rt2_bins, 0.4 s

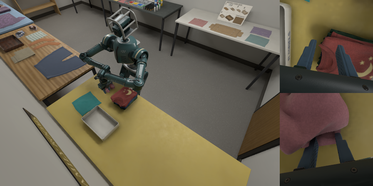R 284 -42 22, 0 0 -100, -8 -100 0, 33. L 452 144 179, 0 0 -100, -100 0 0, 39. Base. Camera 841 890 1125, -47 -41 -78, -64 76 -2

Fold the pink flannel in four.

0 128 128 125 128 128 125 178 128 128 128 128 128 128 166 128 128 128
